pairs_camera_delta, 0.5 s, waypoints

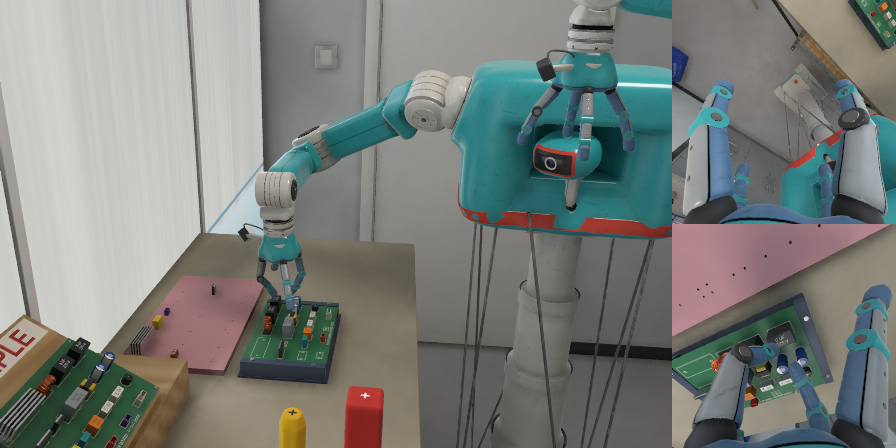R -109 134 1291, 2 94 35, 97 -11 23, 19, tips 0 -16 123, 94 0 110, 0 16 124, -96 0 109. L 346 -121 922, -2 93 36, -98 -8 17, 126, tips 0 73 123, 73 0 123, 0 -73 123, -73 0 123. Base. Camera 1512, 2 -93 -35

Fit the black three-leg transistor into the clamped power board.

R: position x=-143 y=-29 z=+93 rotation rx=-3.6 ry=+16.5 rz=+8.2 grip=-6 thumb thumb_x=+0 thumb_y=+3 thumb_z=+0 index index_x=+3 index_y=+0 index_z=-3 middle middle_x=+0 middle_y=-3 middle_z=+0 ring ring_x=-1 ring_y=+0 ring_z=-2 | L: position x=+0 y=+0 z=+1 rotation rx=-0.1 ry=+0.0 rz=+0.0 | base forward=+0 left=+0 turn_left=+0.0
